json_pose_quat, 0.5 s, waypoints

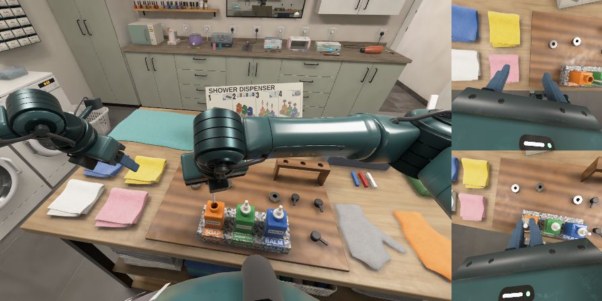R 382 82 251, 42 17 -89, 36 -93 0, 13. L 407 324 238, 40 -7 -91, -17 -98 0, 68. Base. Camera 112 12 580, 74 11 -66, 14 -99 0
{"right": {"position": [0.382, 0.082, 0.251], "rotation": [0.044, -0.956, -0.179, -0.230], "gripper": 0.013}, "left": {"position": [0.407, 0.324, 0.238], "rotation": [0.019, 0.974, -0.085, 0.208], "gripper": 0.068}, "base": [0.000, 0.000, 0.000]}

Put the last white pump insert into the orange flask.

{"right": {"position": [0.383, 0.083, 0.208], "rotation": [0.040, -0.957, -0.180, -0.226], "gripper": 0.000}, "left": {"position": [0.407, 0.325, 0.238]}}
